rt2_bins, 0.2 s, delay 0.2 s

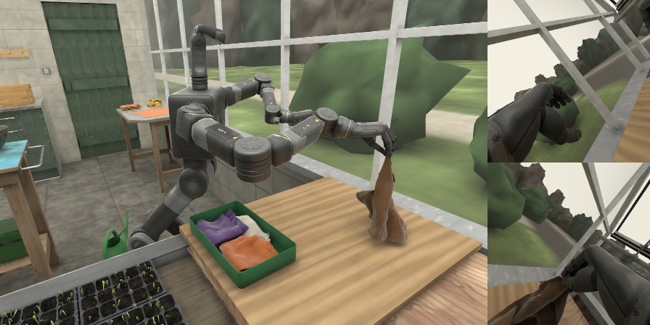R 656 -252 1066, 59 -6 -80, 80 -8 60, 0, tips 14 40 125, 22 50 126, 4 51 125, -12 47 122, -27 49 109. L 501 148 1032, 70 -9 -71, -70 10 -71, 60, tips 15 -9 124, 21 -84 126, 4 -84 125, -13 -85 122, -27 -87 109. Base. Camera 298 -1158 1379, -10 93 -36, 99 9 -4

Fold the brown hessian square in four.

0 124 139 152 129 125 126 255 128 128 128 128 128 128 128 128 128 128 128 128 128 128 128 128 128 128 128 128 128 97 128 128 128 128 128 128 128 128 128 128 128 128 128 128 128 128 128 128
